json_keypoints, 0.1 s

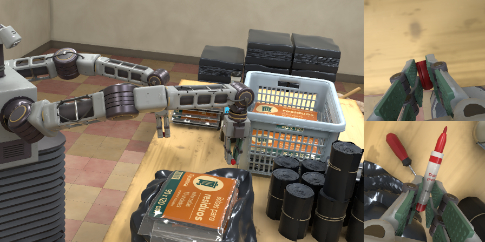R 616 -660 936, -1 0 -100, 88 -47 -1, 16. L 622 -244 864, 12 -9 -99, -57 -82 1, 17. Camera -542 -1804 1713, 58 72 -38, 80 -60 8
{"right": {"points": [616.8, -660.1, 1056.5, 600.3, -651.6, 936.6, 632.0, -668.4, 936.4]}, "left": {"points": [607.4, -232.7, 983.0, 611.8, -259.0, 864.6, 632.9, -228.6, 864.4]}}

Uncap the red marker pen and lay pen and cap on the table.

{"right": {"points": [632.7, -677.6, 1030.3, 624.3, -673.4, 910.3, 641.9, -683.2, 910.4]}, "left": {"points": [609.0, -232.4, 971.4, 618.3, -251.9, 852.9, 629.7, -235.5, 852.8]}}
